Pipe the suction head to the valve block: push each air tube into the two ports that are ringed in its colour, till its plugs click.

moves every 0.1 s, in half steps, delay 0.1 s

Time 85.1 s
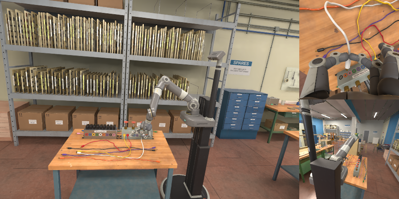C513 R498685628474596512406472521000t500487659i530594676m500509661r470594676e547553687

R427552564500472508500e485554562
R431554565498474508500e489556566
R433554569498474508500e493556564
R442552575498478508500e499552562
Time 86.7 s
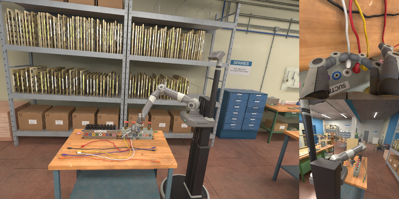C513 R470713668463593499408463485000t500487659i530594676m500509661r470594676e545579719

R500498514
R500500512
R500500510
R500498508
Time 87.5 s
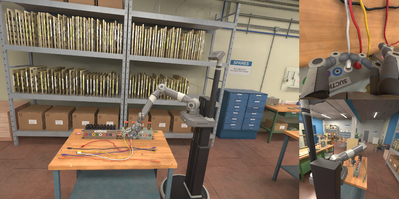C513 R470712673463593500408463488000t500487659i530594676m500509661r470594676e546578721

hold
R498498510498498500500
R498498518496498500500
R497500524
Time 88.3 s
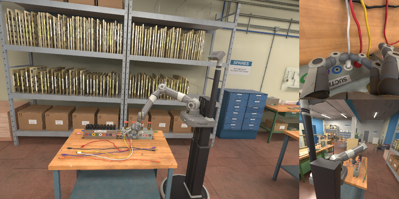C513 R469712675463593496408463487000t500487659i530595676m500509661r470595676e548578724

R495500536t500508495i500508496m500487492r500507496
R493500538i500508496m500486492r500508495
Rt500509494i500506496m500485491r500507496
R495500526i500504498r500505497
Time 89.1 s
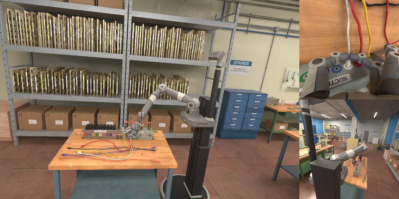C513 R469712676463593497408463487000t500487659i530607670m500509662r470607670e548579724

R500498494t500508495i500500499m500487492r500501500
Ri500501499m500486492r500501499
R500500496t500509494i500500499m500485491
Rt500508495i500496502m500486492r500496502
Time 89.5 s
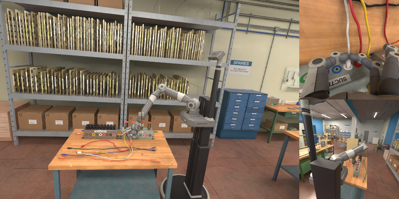C513 R469712675463593497408463488000t500487659i530606670m500509662r470607670e548578723

Rt500509494i500493504m500485491r500493504
Rt500510494m500484490r500493504
R500500498t500506496i500503499m500490493r500502499e502504506
R500500502t500498498i500515491m500501497r500515490
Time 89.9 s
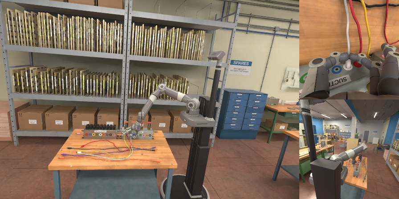C513 R469712675463593497408463487000t500487659i530600673m500509662r470601673e548578723

R500498502t500493499i500519487m500509498r500520487
R502496502t500492499i500516489m500510499r500516489
R510482494i500511491r500511491
R518464484t500497500i500506495
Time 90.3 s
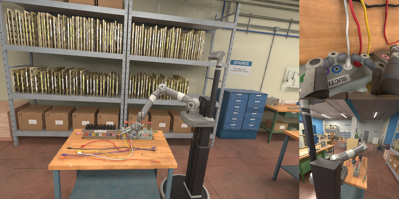C513 R469711675463593497408463487012t500481658i530620661m500517660r470620661e548578724

R522450478500502500500m500501500r500503497
R526446479500506498500e514454490
R530436483502514496500e518442484
R536426489502522494500e524430479
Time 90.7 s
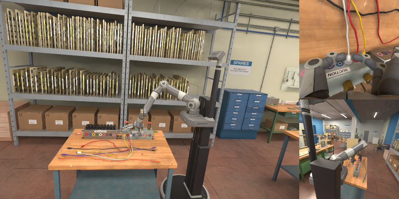C513 R475700671463593498408463491016t500479658i530624657m500519660r470624657e551569722

R540414491500528494500
R544410495500532492500
R546416507500534490500
R548430519500536490500
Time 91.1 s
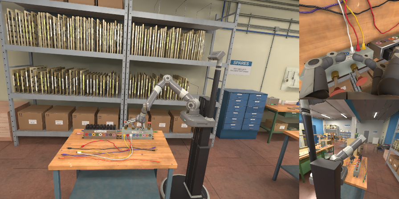C513 R484682670467594506406467511016t500479658i530624657m500519660r470624657e558552717

R547448537500536490500
R545462551498536490500e542462507
R545474565496536492500e542472517
R544486577498536492500e540476519
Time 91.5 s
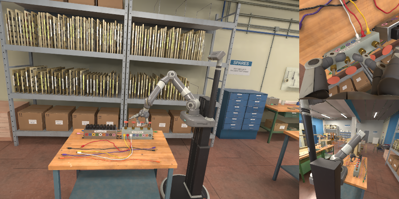C513 R494671679476596513411473537016t500479658i530624657m500519660r470624657e568539715

R544494583498536490500
R544500585496536490500
R542500587496536492500
R544500589496536494500
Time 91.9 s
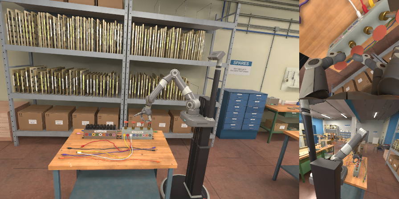C513 R504670697486598516423479560016t500479658i530624657m500519660r470624657e577535719

R544500587496536494500
R544502587494536494500
R542502587494534494500
R542506587494534494500
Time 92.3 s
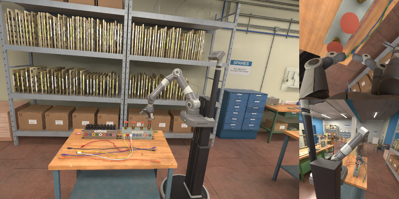C513 R514670716494599514442485580016t500479658i530624657m500519660r470624657e585533725

R540518587494536494500
R536534585494536496500
R526554579494532496500
R518570572496528496500
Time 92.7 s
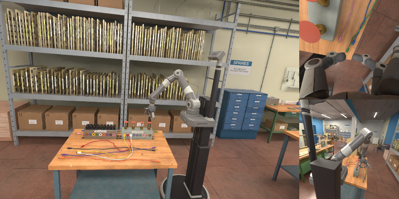C513 R523675735501600510465491593016t500479658i530624657m500519660r470624657e591535733

R509584556496524498500
R501586542498518500500
R499570528500512500500
R498548516500508500500
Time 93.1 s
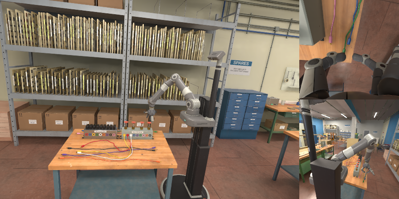C513 R525693747504600506481495598016t500479658i530624657m500519660r470624657e587548743

R498524506
hold
R500500500
hold
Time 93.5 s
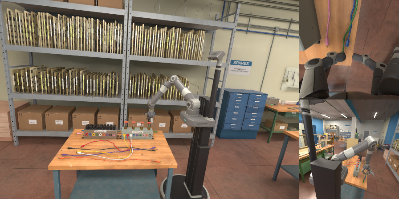C513 R524698749505600506483495599016t500479658i530624657m500519660r470624657e584553745

R498504500
R490524500500504500500
R480548502500506502500
R472574503500508502500
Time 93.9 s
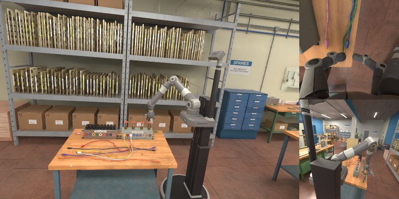C513 R523702749505600506485495599016t500479658i530624657m500519660r470624657e583555746

R472586505500510500500
R480578502
R492560500
R500540496500500502500
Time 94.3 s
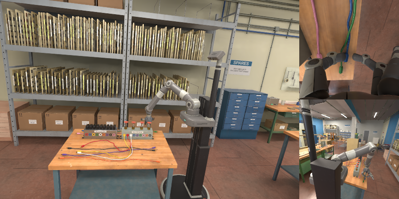C513 R518719749505600505490496599016t500479658i530624657m500519660r470624657e574569748

R502526494
R500512496
R500504498
hold
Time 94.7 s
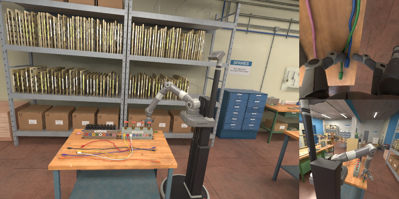C513 R518724748504600505490496599016t500480657i530624657m500519660r470624657e571574748

Rt500503501m500496500
Rt500504501m500495500
Rm500495500
R500502502t500503501m500495500
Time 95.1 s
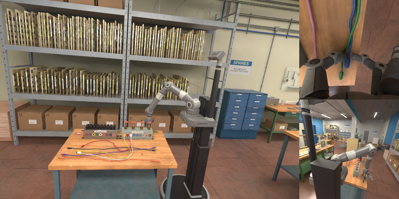C513 R518724748504600505490496599009t500483657i530624657m500515660r470624657e571573748

Rt500503501m500495500
Rt500503501m500495500
Rt500503500m500495500
Rt500504500m500495500
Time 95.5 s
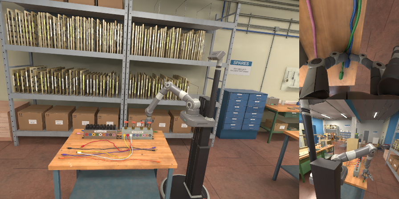C513 R518724748504600505490496599001t500486658i530624657m500510660r470624657e571573748

Rm500495500
R500504502t500499500m500494499
Rt500503498i500499500m500494496r500499501
Rt500509495i500494505m500486491r500495504
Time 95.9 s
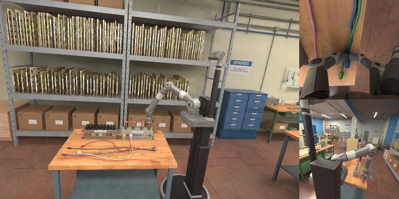C513 R518724748504600505490496599000t500486658i530624657m500508661r470624657e571573748

R500500500t500514492i500493506m500479485r500493506
R500482500t500515491i500492506m500477483r500492506
R500462502i500492506r500492506
R500454500t500515491i500492506m500476483r500492506
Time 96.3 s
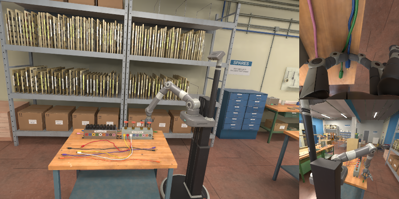C513 R518721749504600505490496599000t500487658i530616664m500508661r470617663e572572748

R502458500i500492505r500492505
R500476500i500492505r500492505
Ri500492505r500492505
Ri500492505r500492505
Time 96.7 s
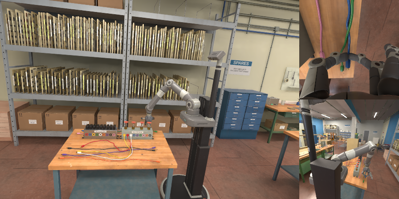C513 R518714749504600505490496599000t500487658i530606670m500508661r470607669e575566747

Ri500492504m500475482r500492504
Rt500515490i500494503r500492504
Ri500495502r500494503
Ri500496502r500496502
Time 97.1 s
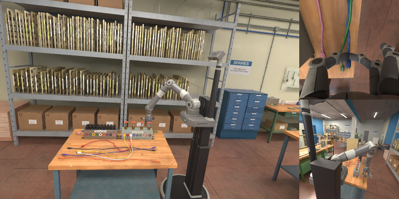C513 R518714749504600505490496599000t500487658i530598675m500508661r470598675e575566748

R502484500502500500500
R502458500
R504428498508498498500
R508408500518496496500
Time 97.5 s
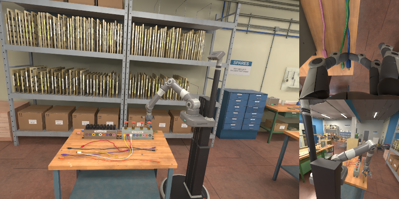C513 R518708749504600506490494599000t500487658i530594677m500508661r470595676e576563747

R510396500524494497500
R510392498526492497500
R512392500528492497500
R514396500528494497500
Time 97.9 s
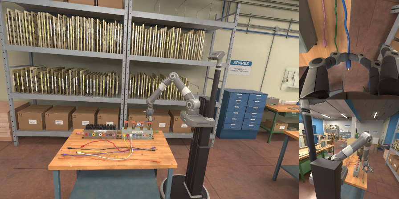C513 R520685749505597525485476596000t500487658i530594677m500508661r470595676e579544733

R512396500528494497500
R512394500530494499500
R512394500530496499500
R512396500528496499500
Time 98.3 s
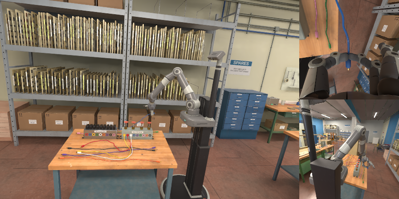C513 R523661750504589546481456588000t500487658i530594677m500508661r470595676e585527716

R512396502528496501500
R514396502528496501500
R514396500528496501500
R512396500528496501500
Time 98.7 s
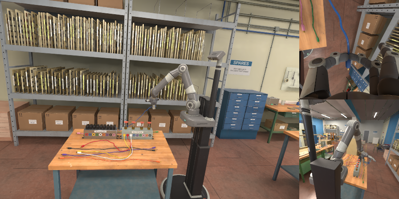C513 R526638750501577563479438576000t500487658i530594677m500508661r470595676e595517701

R512396502530498503500
R512398502530498505500
R514398502528498505500
R514396502528498505500
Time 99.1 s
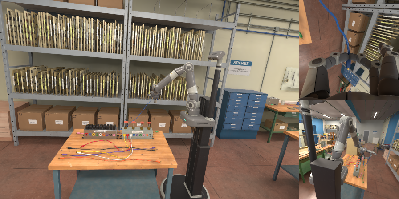C513 R529614751497562579479423560000t500487658i530594677m500508661r470595676e606511688

R512396502528498505500
R512396502528498507500
R506396502528496509500
R498398500528494509500
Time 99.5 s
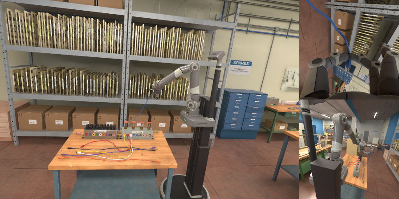C513 R531591752492544589482411542000t500487658i530594677m500508662r470595676e618508678

R480402498526492509500
R462406493524488511500
R442418489520484510500
R428430484516480510500
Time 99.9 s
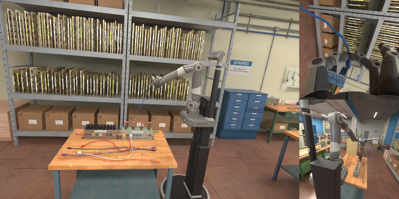C513 R525569751482526595487404524000t500487658i530594677m500508662r470595676e625507673

R414446482510476508500
R406462482506474506500
R402472480506474506500
R400478480504474504500
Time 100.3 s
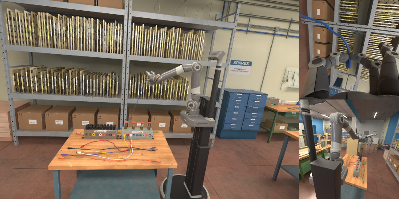C513 R506558747465518592489402515000t500487658i530594677m500508662r470595676e622508675

R398478480502472504500
R398478480502472506500
R400480480502472506500e461508529
R398480478502472504500
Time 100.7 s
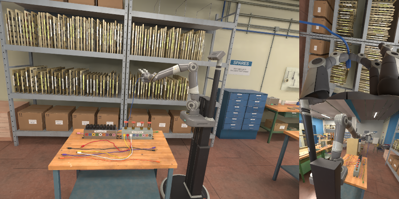C513 R483552742448515584490401511000t500487658i530594677m500508662r470595676e614509680

R400480482502472504500
R398480480502472504500
R398480480502472504500
R398480480502472506500
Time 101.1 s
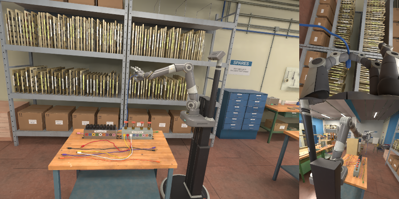C513 R461547737432513573490401508000t500487658i530594677m500508662r470595676e604511686

R400476482502472506500e453522537
R402470482502474504500e451524539
R420454486500478504500
R448436489500484504500
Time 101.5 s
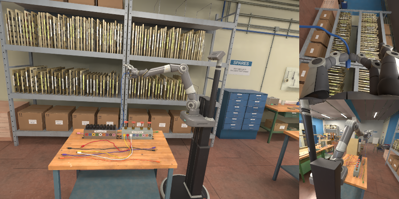C513 R439541733420510559491401505000t500487658i530594677m500508662r470595676e593516694

R476432493500490502500
R494444496
R498458500
R498464500
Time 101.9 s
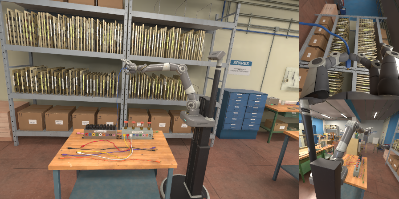C513 R434528731417509555492400505000t500487658i530594677m500508662r470595676e590517695

R500466500
R502464500
R502464500
R500466500
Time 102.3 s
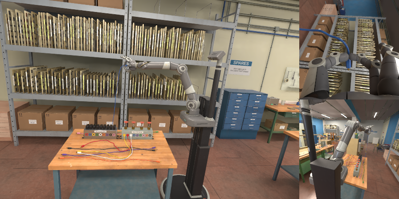C513 R434520731417509554492400505000t500487658i530594677m500508662r470595676e590517695

R498458500500500502500
R500446500
R502428500
R502408500
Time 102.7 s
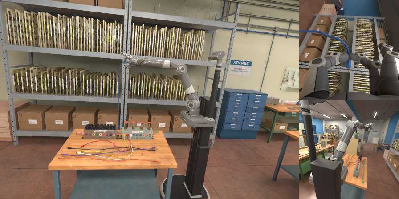C513 R434510732417509555493400505000t500487658i530594677m500508662r470595676e590517695

R500396498e468520511
R498396500e456526511
R498412502
R500434500
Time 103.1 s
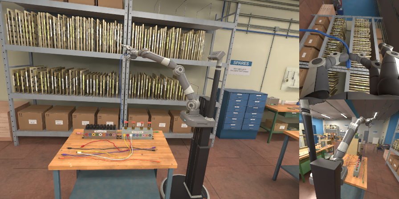C513 R434488731417509554492400505000t500487658i530594677m500508662r470595676e583521697

R502460500502500502500
R502482500
R500496500
hold
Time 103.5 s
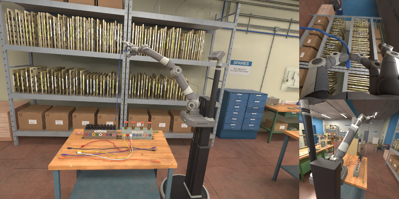C513 R434481731416509554492400505000t500487658i530594677m500508662r470595676e577525696

hold
hold
hold
hold
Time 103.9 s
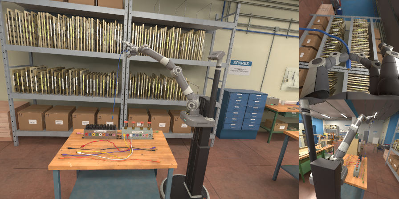C513 R434481731417508554493400505000t500487658i530594677m500508662r470595676e577525696

hold
R502498498
hold
hold
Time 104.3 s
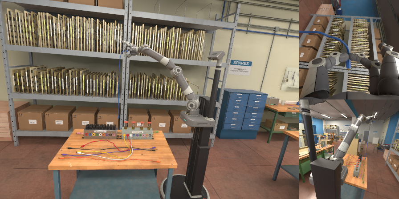C513 R434481731417508554493400504000t500487658i530594677m500508662r470595676e577524696

hold
hold
hold
R500500500
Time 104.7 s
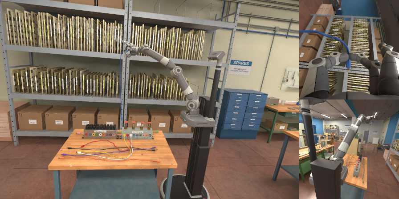C513 R434481731416508554493400505000t500487658i530594677m500508662r470595676e577524696

hold
hold
hold
hold
